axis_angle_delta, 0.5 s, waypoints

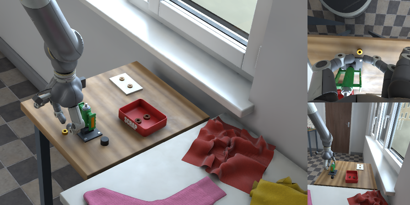R 475 -69 33, 0 0 -100, 45 89 0, 21, tips 0 -23 158, 30 123 159, 0 21 160, -30 122 160. Base. Camera -487 -713 1007, 74 29 -60, 42 -91 8

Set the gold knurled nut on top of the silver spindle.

position: -0.2 0.5 -2.2; rotation: 0.00 -0.08 -1.00 0.1; gripper: 2.1; thumb: 0.0 0.0 0.0; index: 0.0 0.2 -0.2; middle: 0.0 0.0 0.0; ring: 0.0 0.4 -0.4
base: 0.0 0.0 0.0
